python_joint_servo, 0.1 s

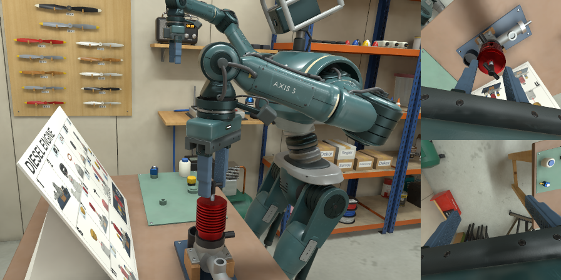R joints -18 135 41 99 135 -95 35, 387 -278 368, 0 0 -100, 0 100 0, 110. L joints 76 69 -59 81 82 -108 -37, 462 484 180, 0 1 -100, 73 69 0, 43. Torso joints 429. Base. Camera 630 991 403, -29 -92 -26, -96 29 5
right.servo_j([-0.315, 2.364, 0.714, 1.732, 2.352, -1.662, 0.615])
right.gripper.move(0.110)
left.servo_j([1.332, 1.201, -1.023, 1.416, 1.425, -1.882, -0.646])
left.gripper.move(0.043)
torso.move(0.429)
base.move(0.000, 0.000, 0.000)

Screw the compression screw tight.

right.servo_j([-0.313, 2.368, 0.717, 1.723, 2.356, -1.669, 0.612])
left.servo_j([1.381, 1.206, -1.079, 1.407, 1.446, -1.876, -0.164])
torso.move(0.426)
